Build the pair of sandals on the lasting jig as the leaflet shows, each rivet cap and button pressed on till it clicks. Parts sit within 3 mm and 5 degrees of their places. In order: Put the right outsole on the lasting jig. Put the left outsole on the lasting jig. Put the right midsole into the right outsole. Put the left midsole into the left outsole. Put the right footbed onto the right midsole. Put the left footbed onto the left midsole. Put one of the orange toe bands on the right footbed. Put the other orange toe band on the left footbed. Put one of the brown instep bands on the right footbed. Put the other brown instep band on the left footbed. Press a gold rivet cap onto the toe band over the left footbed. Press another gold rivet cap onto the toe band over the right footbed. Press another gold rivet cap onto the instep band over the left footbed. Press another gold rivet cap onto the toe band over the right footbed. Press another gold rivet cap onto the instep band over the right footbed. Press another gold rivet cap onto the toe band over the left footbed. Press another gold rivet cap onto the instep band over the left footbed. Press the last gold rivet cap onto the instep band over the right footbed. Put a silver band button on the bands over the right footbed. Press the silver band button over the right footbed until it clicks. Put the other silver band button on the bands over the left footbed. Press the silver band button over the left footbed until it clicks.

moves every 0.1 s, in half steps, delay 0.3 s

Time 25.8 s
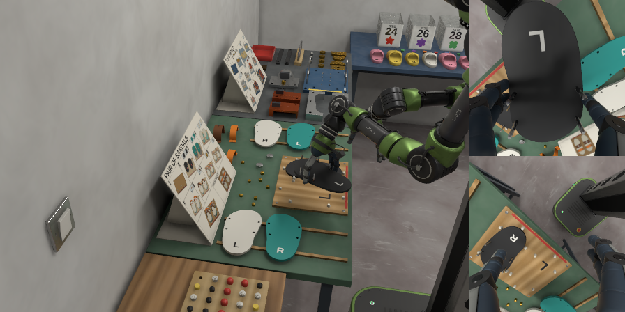C534 R621737618500600500563500422126t500427645i512571647m488572647e717672614 L574736582499600500421500439109t500562646i512436647m488436647e635682520

hold
hold
hold
hold
R502502500 L502502498
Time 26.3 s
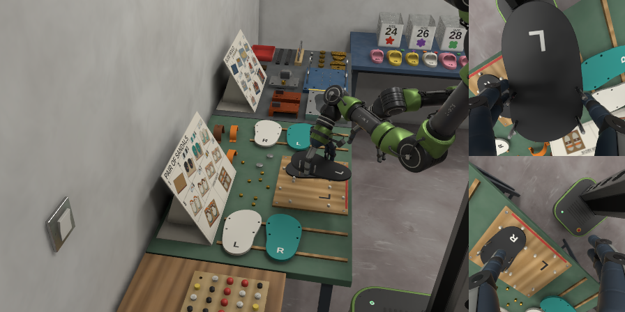C534 R621737618500600500563500422126t500427645i512571647m488572647e717672614 L573732587500600499430499429109t500562646i512436647m488436647e631679527

R502514498e500516500 L502514498e502516498
R502530498e498534500 L502530498e502534498
R502550498e498550502 L502550498e502550498
R502564498e498556500 L502562498e502556498
R502566498e498558500 L502566498e502558498
R502564498e498558500 L502562498e502558498
R502558498e500558500 L502558500e502558498
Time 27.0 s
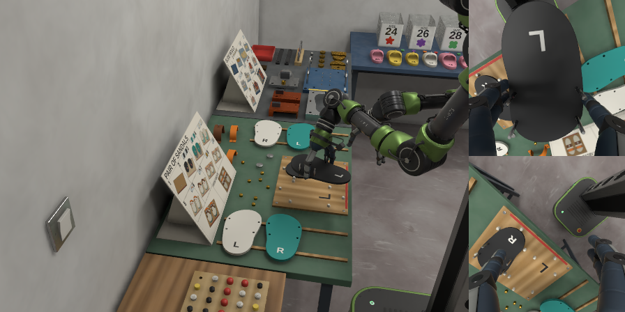C534 R621741618500600500563500422126t500427645i512571647m488572647e717676614 L573737587500600499430499429109t500562646i512436647m488436647e631683527

R502556500e500558500 L502556500e500558498
R502556500e500558500 L502554498e500558500
R502552500e500558500 L502550498e500558498
R502540498e500554502 L502538498e500554498
hold
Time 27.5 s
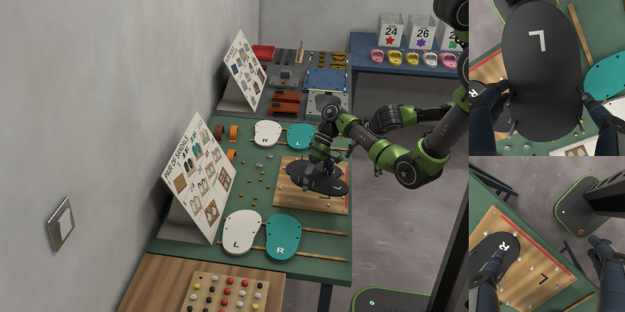C534 R621754618500600500563500422126t500427645i512571647m488572647e717687614 L573750587500600499430499429109t500562646i512436647m488436647e631695527

hold
hold
hold
L500502502502498500500
L496512525502480500500
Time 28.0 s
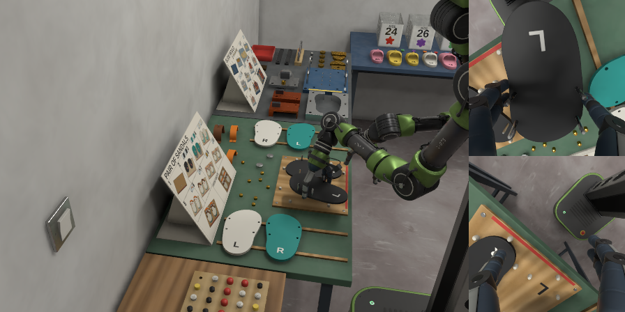C534 R621762618500600500563500422126t500427645i512571647m488572647e717696614 L573757587500600499430499429109t500562646i512436647m488436647e631704527

L493524552502460500500
L489540573502444500500
L488552581500438500500
L491556561500452500500
L496552535500470502500
L500536512
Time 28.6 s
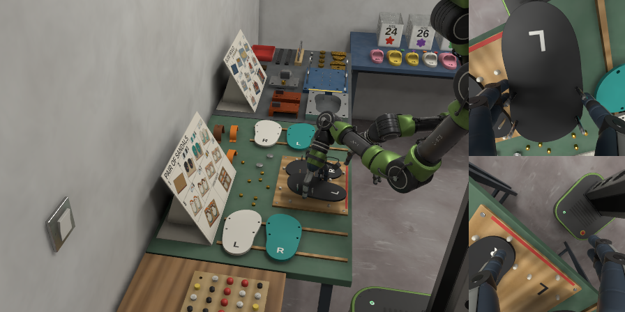C534 R621762618500600500563501422126t500427645i512571647m488572647e717696614 L572760593500600500442500418109t500562646i512436647m488436647e627700534

hold
L502506500502498500500
hold
hold
hold
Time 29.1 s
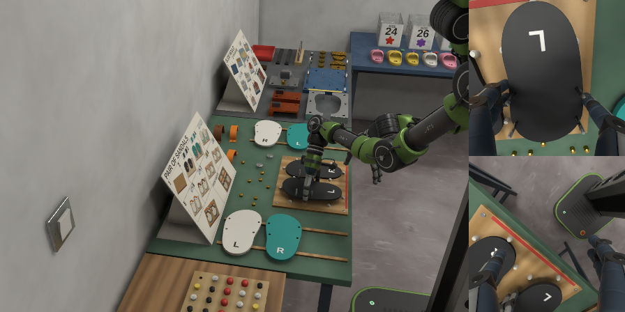C534 R621762618500600500563500422126t500427645i512571647m488572647e717696614 L571770602500600500461500408109t500562646i512436647m488436647e621693546

hold
hold
hold
hold
L501498496
hold
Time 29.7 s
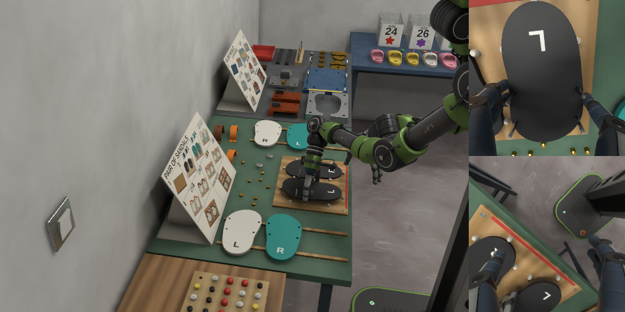C534 R621762618500600500563500422126t500427645i512571647m488572647e717696614 L571770602500600501462501408109t500562646i512436647m488436647e621693546

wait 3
L502500498
L502504500
L500508500
L502510500
L502512498
L502512498
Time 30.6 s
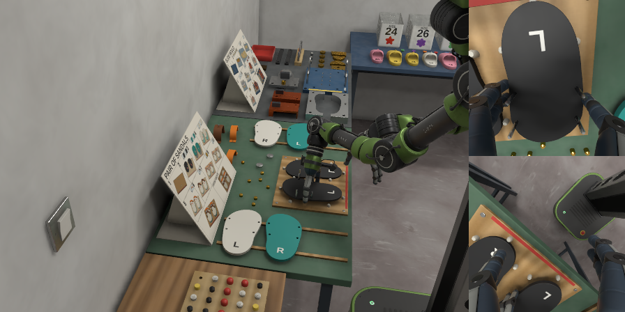C534 R621762618500600500563500422126t500427645i512571647m488572647e717696614 L571770602500600501462501408109t500562646i512436647m488436647e621693546

L502512498
L502510498
L502508498
hold
hold
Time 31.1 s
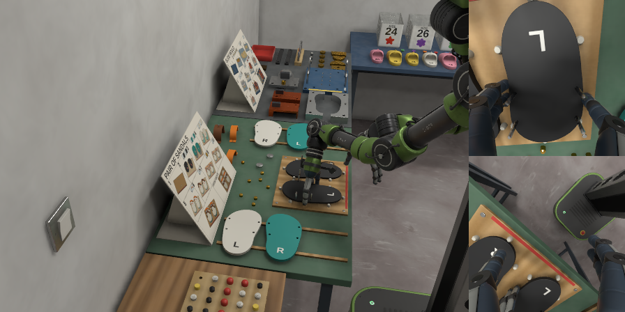C534 R621762618500600500563500422126t500427645i512571647m488572647e717696614 L571773602500600501462501408109t500562646i512436647m488436647e620692547

hold
Lt500481502i500516502m500517502
L502500498500498500500t500494501i500506501m500506501
Lt500501500i500499500m500499500
Lt500502500i500498500m500498500
Lt500503500i500497500m500497500
Lt500504500i500496500m500496500
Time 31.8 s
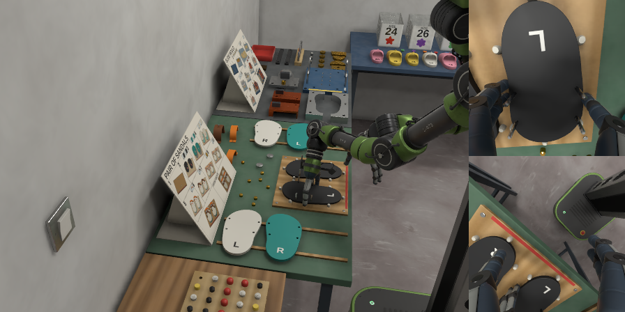C534 R621762618500600500563500422126t500427645i512571647m488572647e717696614 L571774602500600501462501408110t500563646i512435647m488436647e620692547

Lt500507500i500494500m500493500
Lt500508500i500495500m500495500
Lt500507500m500497500
Lt500505500
hold
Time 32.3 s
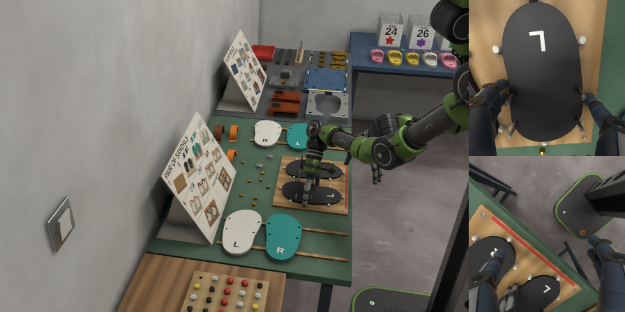C534 R621762618500600500563500422126t500427645i512571647m488572647e717696614 L571774602500600501463501407122t500569645i512430647m488430647e620692547

Lt500500501
Lt500494502i500504501m500504501
Lt500489504i500508503m500508503
L502498498t500485504i500510503m500510503
L502484498
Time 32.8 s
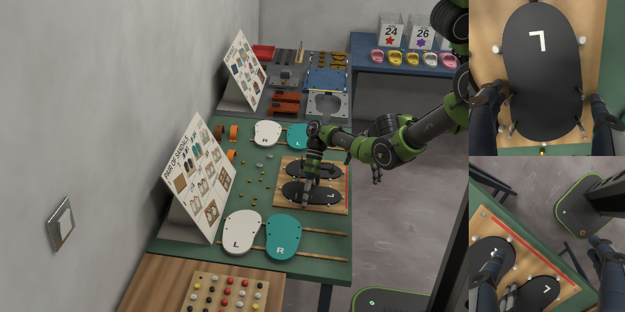C534 R621762618500600500563500422126t500427645i512571647m488572647e717696614 L571774602500600501463501407126t500577645i512427647m488427647e620692547

L502470498t500492502
L501448496502502500500
L500432490502504500500t500505498i500498499m500498499
L497426460502514502500t500506498i500496499m500497499
L491428426504520501500m500496499
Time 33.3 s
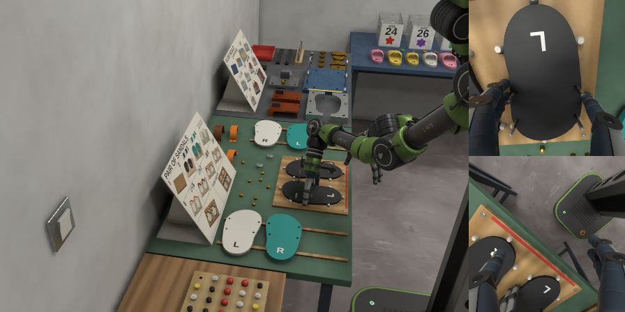C534 R621762618500600500563500422126t500427645i512571647m488572647e717696614 L571772602500600500463500407113t500564649i512435649m488435649e620692546

L488440388502522502500t500505498i500495498m500494498
L487450362502520502500
L493460347500514502500m500497499
R497498494 L495462340498510500500
R482496479502496500500 L499462340496504501500
